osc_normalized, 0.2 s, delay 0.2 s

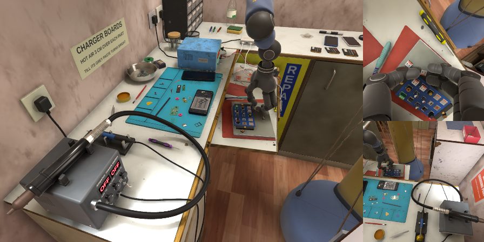R 413 -386 790, -5 -2 -100, -19 98 -1, 14, tips 0 -19 159, 15 17 160, -15 17 160. Base. Camera 943 229 1382, -21 -72 -66, -95 31 -4

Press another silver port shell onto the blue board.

[-0.004, 0.006, -0.027, 0.002, 0.001, -0.027, 0.82, 0.000, 0.000, 0.000, 0.000, 0.000, 0.000, 0.000, 0.000, 0.000, 0.000, 0.000, 0.000]
